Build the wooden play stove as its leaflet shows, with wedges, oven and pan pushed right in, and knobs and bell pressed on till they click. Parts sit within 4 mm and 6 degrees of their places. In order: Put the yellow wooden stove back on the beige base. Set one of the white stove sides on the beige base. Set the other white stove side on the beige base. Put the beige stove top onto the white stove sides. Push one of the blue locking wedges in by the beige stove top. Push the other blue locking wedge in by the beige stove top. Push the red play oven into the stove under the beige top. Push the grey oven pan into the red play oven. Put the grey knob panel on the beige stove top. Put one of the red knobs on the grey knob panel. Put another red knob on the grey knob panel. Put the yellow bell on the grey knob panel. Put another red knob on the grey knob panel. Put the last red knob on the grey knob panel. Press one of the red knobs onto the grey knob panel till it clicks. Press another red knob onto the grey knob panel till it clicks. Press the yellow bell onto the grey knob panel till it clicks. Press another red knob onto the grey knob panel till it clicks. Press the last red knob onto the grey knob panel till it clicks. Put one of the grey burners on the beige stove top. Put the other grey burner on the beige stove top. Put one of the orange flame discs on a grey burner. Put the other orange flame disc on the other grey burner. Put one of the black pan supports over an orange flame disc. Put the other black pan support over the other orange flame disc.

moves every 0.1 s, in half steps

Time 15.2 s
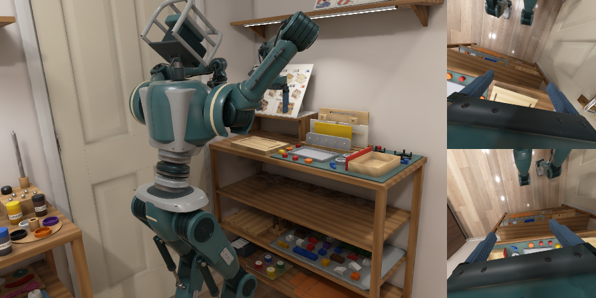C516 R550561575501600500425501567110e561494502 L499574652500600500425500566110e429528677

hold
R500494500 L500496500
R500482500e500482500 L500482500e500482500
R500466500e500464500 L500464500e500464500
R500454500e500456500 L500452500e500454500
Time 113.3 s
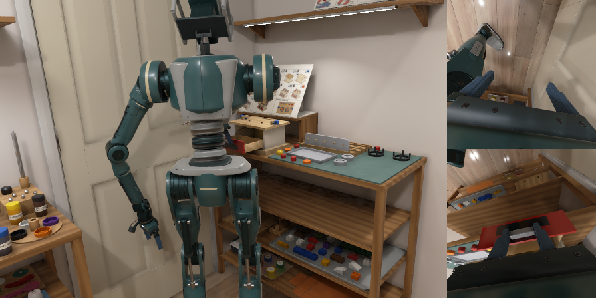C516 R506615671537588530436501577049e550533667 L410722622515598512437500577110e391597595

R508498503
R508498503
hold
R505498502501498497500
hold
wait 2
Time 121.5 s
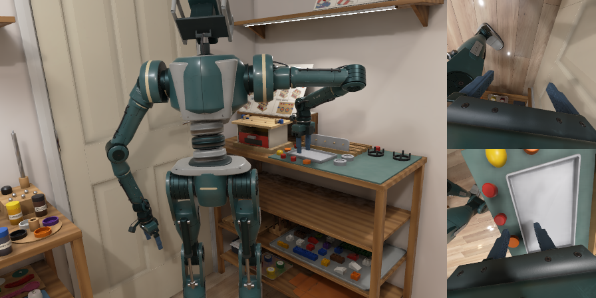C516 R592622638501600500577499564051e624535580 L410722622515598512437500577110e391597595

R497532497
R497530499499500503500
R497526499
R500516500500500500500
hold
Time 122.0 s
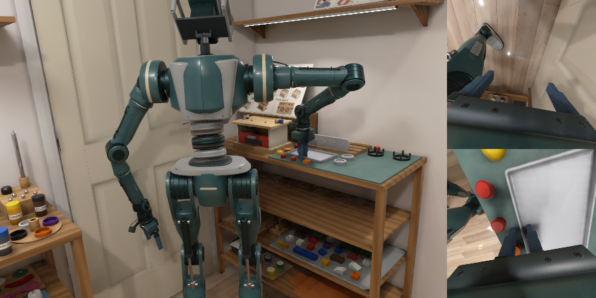C516 R591630638501600499577500564022e625535585 L410722622515598512437500577110e391597595

hold
hold
R500500500500500500478
hold
hold
hold
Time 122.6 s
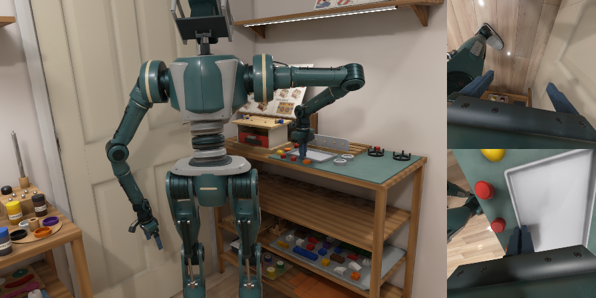C516 R591630638501600499577500564004e625535585 L410722622515598512437500577110e391597595

hold
hold
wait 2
R500478500
R500450500
R498426501
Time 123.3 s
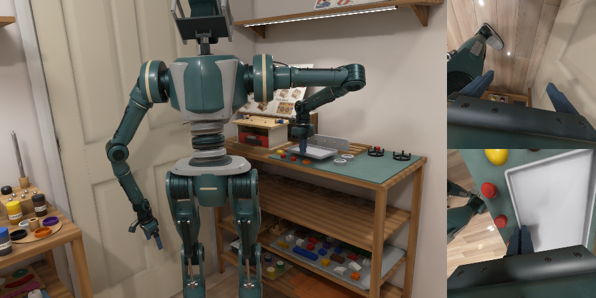C516 R591623638500600499577500564003e624535581 L410722622515598512437500577110e391597595

R496410506497498499500
R494394518495498498500
R489388531492496497500
R480390545488496497500
R472398557483494496500
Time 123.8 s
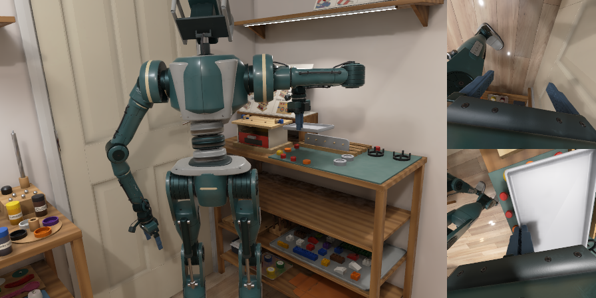C516 R588597644502600494575502566003e625533583 L410722622515598512437500577110e391597595

R462410559483494496500
R448422552485496495500
R426432540488496497500e480452608
R409442525492498497500
R398452510
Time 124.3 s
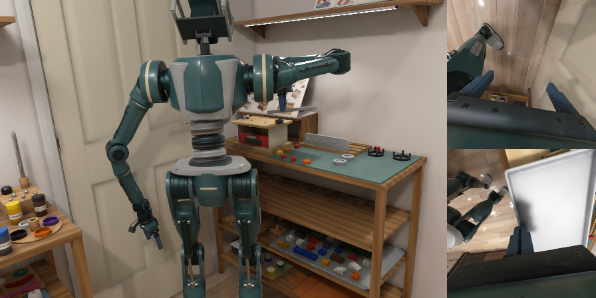C516 R572577657506598482573508568003e621522613 L410722622515598512437500577110e391597595

R387462500498500501500
R385482494
R387502493503500501500e448474583
R387522493505500502500
R387538495509500505500
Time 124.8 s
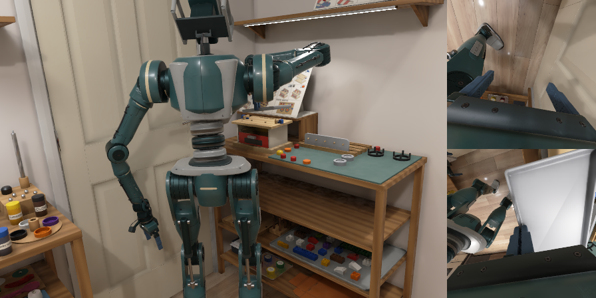C516 R539575656506598484573507568003e607514636 L410722622515598512437500577110e391597595

R388558497509498507500
R396570500511498506500
R404580504511498506500
R410584508513498505500
R428580519512498503500
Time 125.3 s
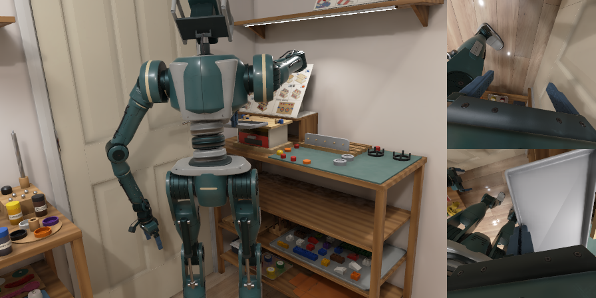C516 R513594657503600494571503570003e586521656 L410722622515598512437500577110e391597595

R450572530510498504500
R479558543509498505500
R505544554508498503500
R526526556
R534512549503500501500
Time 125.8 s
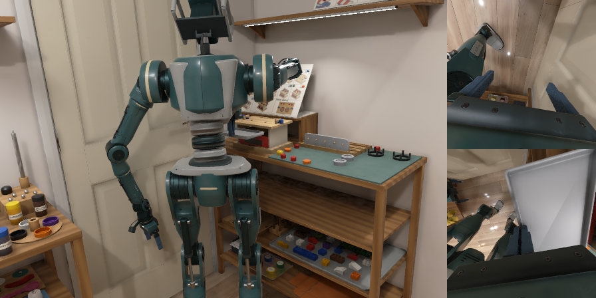C516 R511606669501600499570500571003e581529659 L410722622515598512437500577110e391597595

R524504531
hold
hold
hold
R501500508502498499500
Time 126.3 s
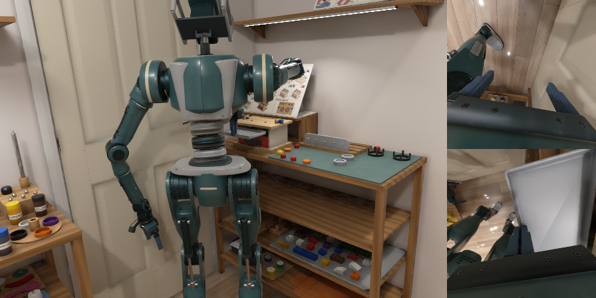C516 R514607672501600500570500571003e583529658 L410722622515598512437500577110e391597595

R502502514503496501500
R501502513503496501500
R500500504
hold
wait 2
R501500502
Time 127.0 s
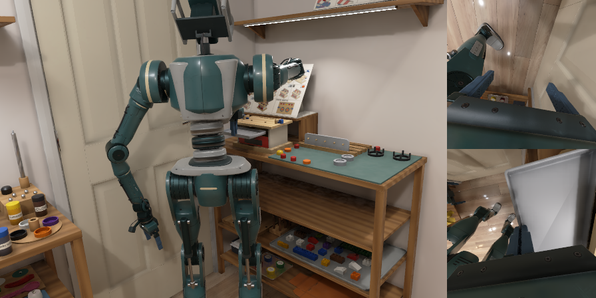C516 R514607674500600501568499573003e583529658 L410722622515598512437500577110e391597595

R504500505500502500500
R507500506
R507500506
R505500507
R505500507
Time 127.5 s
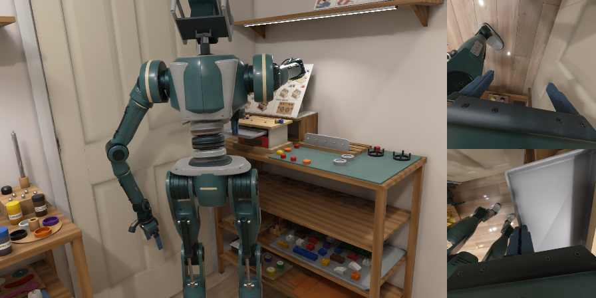C516 R515607675500600501569500572003e584529658 L410722622515598512437500577110e391597595

R508500508
R508500508
R500500500500500500500
hold
hold
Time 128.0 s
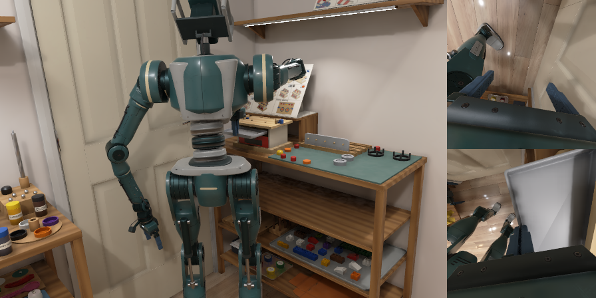C516 R516607675500600500568500573003e585530658 L410722622515598512437500577110e391597595

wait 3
R500498500500502500500
R502498504499504498500
R504498509
hold
R505500507502504499500
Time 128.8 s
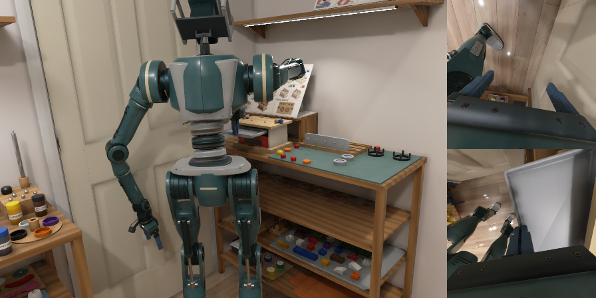C516 R516607676500600500569500573003e584530658 L410722622515598512437500577110e391597595

hold
hold
R519500518
R533500536
R543502545
R543502545
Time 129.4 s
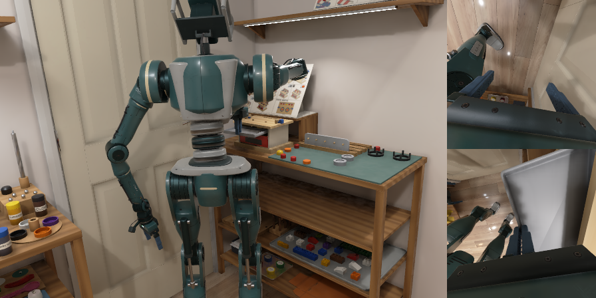C516 R520607680500600499568501574005e587530656 L410722622515598512437500577110e391597595

R544502553507506495500
R540504555510508494500
R532506550512508493500
R522506536514508492500
R523508534517510489500
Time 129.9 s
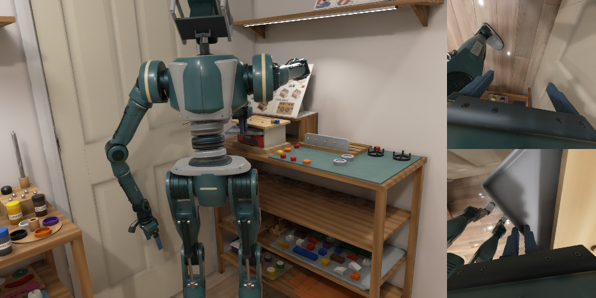C516 R526609685503600502567496575012e589530655 L410722622515598512437500577110e391597595

R524510537517510489500
R527510539517510489500
R529508542517508489500
hold
R526502541513510495500
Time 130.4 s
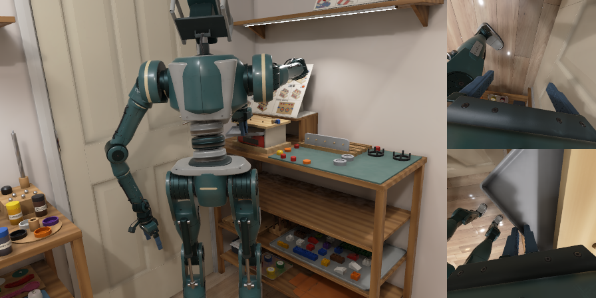C516 R527610686509599507566488575012e587530656 L410722622515598513437500577110e391597595

hold
hold
hold
R505500513504506498500
R500498504499502498500
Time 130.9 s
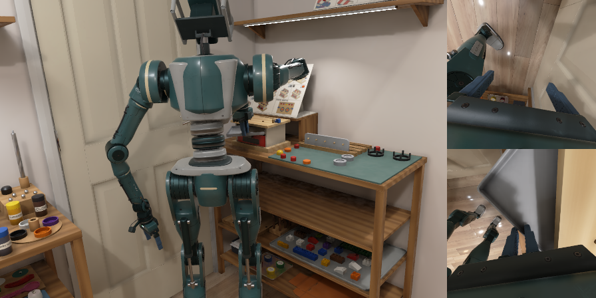C516 R529611688510599509566486574014e588530656 L410722622515598512437500577110e391597595

R498498501
hold
hold
hold
R505500507502502499500
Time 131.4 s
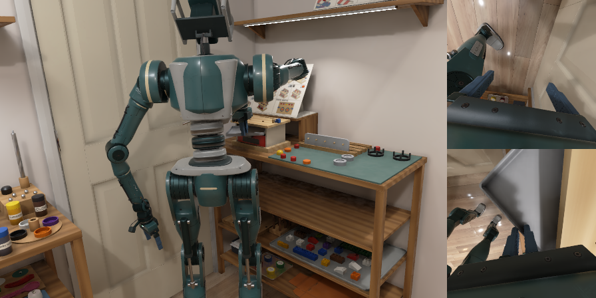C516 R528610687510599508564487576012e587530656 L410722622515598512437500577110e391597595

R505500507502500499500
R505500507502498499500
R505500507501498497500
R505498507501498497500
R504498505501496497500
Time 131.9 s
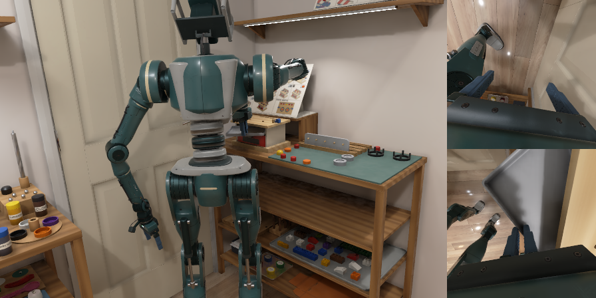C516 R528611687510599508559487580011e587530656 L410722622515598512437500577110e391597595

R504498505502496499500
R504500505502496499500
R505498507501498497500
R505498507501498497500
R504498505501496497500
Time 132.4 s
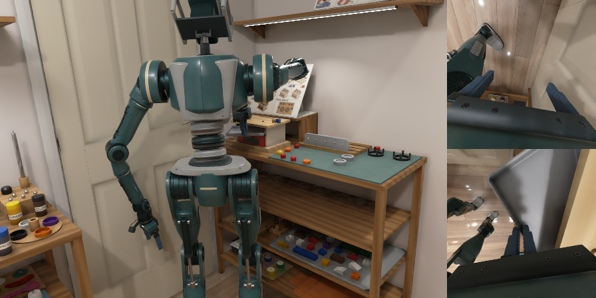C516 R528611687510599508552488585008e587529656 L410722622515598512437500577110e391597595

R504500505502496499500
R504500505502496499500e498492501
R504498505501496497500
R502498506501498497500
R502500506502498499500
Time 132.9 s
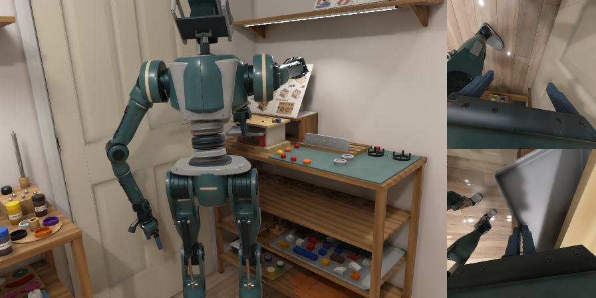C516 R527610687510599508544488589006e586528657 L410722622515598512437500577110e391597595

R504500505502496499500
R504498505501496497500
R504498505501496497500
R502500506502496499500
R504500505502496499500
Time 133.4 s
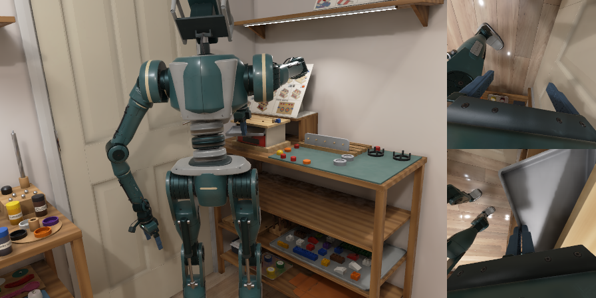C516 R527611686510599508536488592004e586528657 L410722622515598512437500577110e391597595

R502498506501498497500
R499498503502500499500
R493496499501504502500
R487494495499512503500
R481494491500516504500
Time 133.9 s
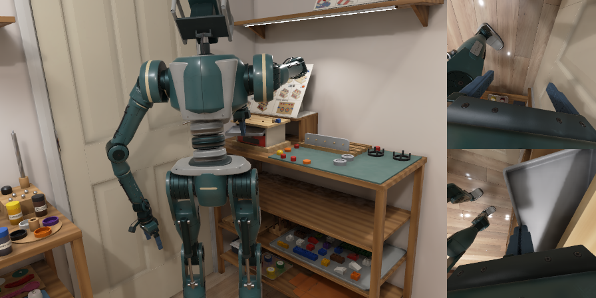C516 R526610686509599508535489593003e586528657 L410722622515598512437500577110e391597595

R478494490500516504500
R477494488498516505500
R477494486498514505500
R477494488498514505500
R478494490498516505500
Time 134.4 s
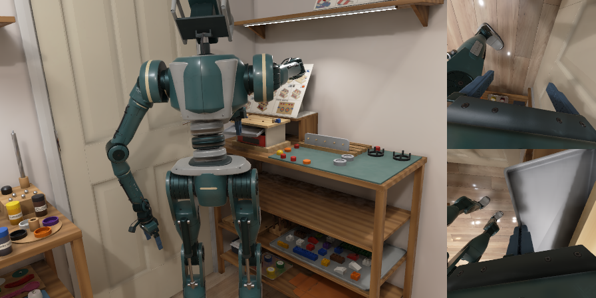C516 R520609683505600505550493586003e584529658 L410722622515598512437500577110e391597595

R482494493497516503500
R482496494499516503500
R483496496499516503500
R486498497499516503500
R486498497496516502500
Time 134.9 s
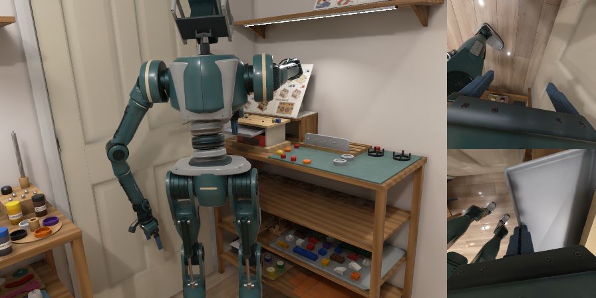C516 R515608681503600503563496578003e581530659 L410722622515598512437500577110e391597595

R486496497496516502500
R484496498499516503500
R486496497499514503500
R488498497498512501500
R493498499500508500500
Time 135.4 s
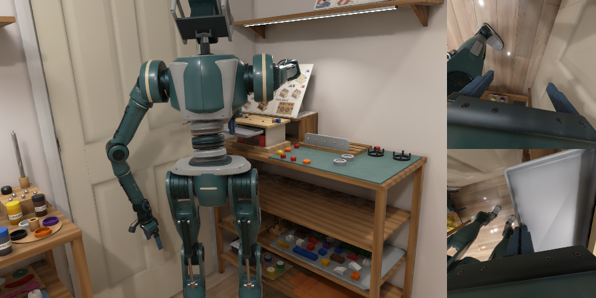C516 R511607680501600500573499568003e579530660 L410722622515598512437500577110e391597595

R496500502500504500500
hold
R500500500
hold
R502498504498496501500
R501498508
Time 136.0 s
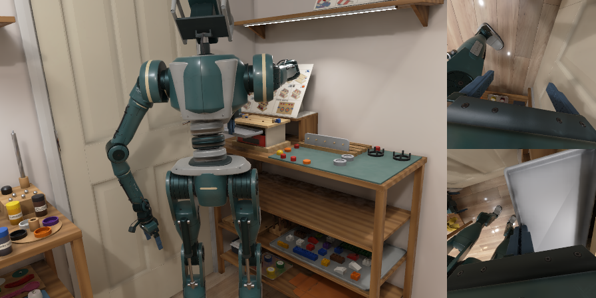C516 R511607681501600499573500568003e579531661 L410722622515598512437500577110e391597595

R500500506498498501500
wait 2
R500498500
hold
R503498503
R507500506
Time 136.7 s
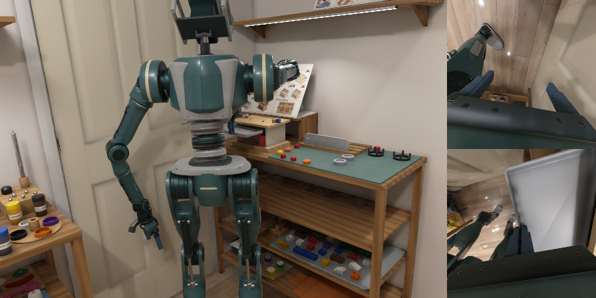C516 R511607682501600498573501569003e579531660 L410722622515598512437500577110e391597595

R507500506
R507500506
R507500506
R508500510501500502500
R498500501500500500500
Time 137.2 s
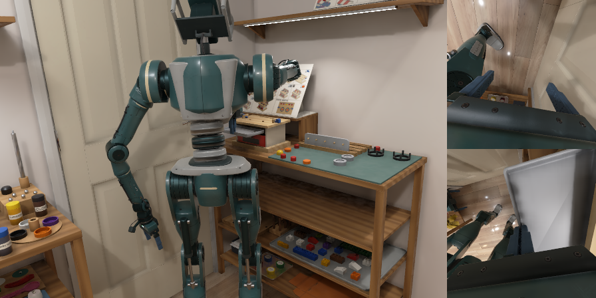C516 R512607683500600498572502570003e580531660 L410722622515598512437500577110e391597595

hold
hold
R500498500
hold
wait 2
R499500498501502502500
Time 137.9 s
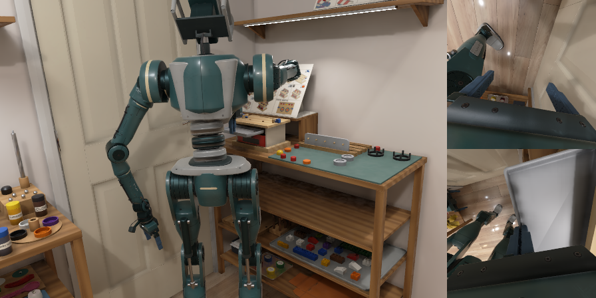C516 R512607683500600498572501569003e580531660 L410722622515598512437500577110e391597595

R501502497
R504502498500502500500
R506500504
R508500508
R500500500500500500500
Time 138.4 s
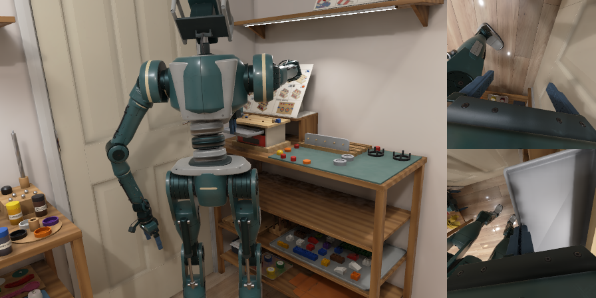C516 R513607682500600497572502569003e581531660 L410722622515598512437500577110e391597595

hold
hold
hold
hold
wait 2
R497498497499498498500
